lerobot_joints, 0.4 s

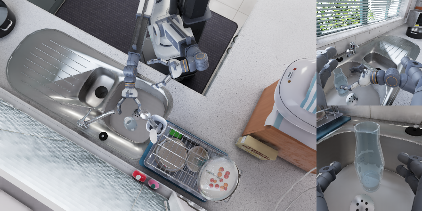R joints -63 91 224 19 -26 70, 415 617 186, 29 87 -40, 95 -32 0, 95, tips 0 -57 146, 12 55 146, -12 55 146. L joints 98 124 34 87 -107 32, 239 525 474, 97 -8 -21, -8 -100 0, 109, tips 0 64 146, 12 -62 147, -12 -62 147. Torso joints 503. Camera 321 920 1545, -6 -21 -98, -96 26 0
{"right_j1.pos": -62.9, "right_j2.pos": 91.0, "right_j3.pos": 224.4, "right_j4.pos": 18.7, "right_j5.pos": -25.7, "right_j6.pos": 69.5, "right_grip.pos": 75, "right_thumb_x.pos": 0.0, "right_thumb_y.pos": -57.3, "right_thumb_z.pos": 145.8, "right_index_x.pos": 11.5, "right_index_y.pos": 54.9, "right_index_z.pos": 146.5, "right_middle_x.pos": -11.5, "right_middle_y.pos": 54.9, "right_middle_z.pos": 146.5, "left_j1.pos": 97.5, "left_j2.pos": 124.0, "left_j3.pos": 34.1, "left_j4.pos": 86.6, "left_j5.pos": -106.8, "left_j6.pos": 32.4, "left_grip.pos": 86, "left_thumb_x.pos": 0.0, "left_thumb_y.pos": 63.7, "left_thumb_z.pos": 145.5, "left_index_x.pos": 11.5, "left_index_y.pos": -62.5, "left_index_z.pos": 147.0, "left_middle_x.pos": -11.5, "left_middle_y.pos": -62.5, "left_middle_z.pos": 147.0, "t1.pos": 503.3}

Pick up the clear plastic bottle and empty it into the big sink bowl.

{"right_j1.pos": -63.4, "right_j2.pos": 88.4, "right_j3.pos": 263.3, "right_j4.pos": 19.3, "right_j5.pos": -23.3, "right_j6.pos": 68.8, "right_grip.pos": 71, "right_thumb_x.pos": 0.0, "right_thumb_y.pos": -54.3, "right_thumb_z.pos": 145.7, "right_index_x.pos": 11.5, "right_index_y.pos": 53.3, "right_index_z.pos": 146.5, "right_middle_x.pos": -11.5, "right_middle_y.pos": 53.3, "right_middle_z.pos": 146.5, "left_j1.pos": 97.5, "left_j2.pos": 124.0, "left_j3.pos": 34.0, "left_j4.pos": 86.6, "left_j5.pos": -106.8, "left_j6.pos": 32.4, "left_grip.pos": 87, "left_thumb_x.pos": 0.0, "left_thumb_y.pos": 63.9, "left_thumb_z.pos": 145.4, "left_index_x.pos": 11.5, "left_index_y.pos": -62.9, "left_index_z.pos": 146.1, "left_middle_x.pos": -11.5, "left_middle_y.pos": -62.9, "left_middle_z.pos": 146.1, "t1.pos": 503.3}
